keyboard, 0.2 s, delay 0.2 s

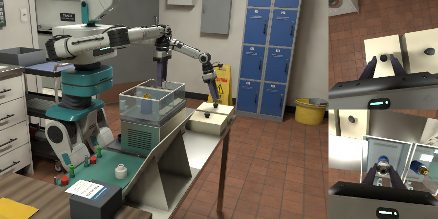R 0 403 1629, 0 100 0, -39 0 -92, 45. L 338 569 1934, 32 94 -13, -39 0 -92, 50. Base. Camera 687, 1 32 95, 100 -3 0

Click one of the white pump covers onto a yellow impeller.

R> f4 x15
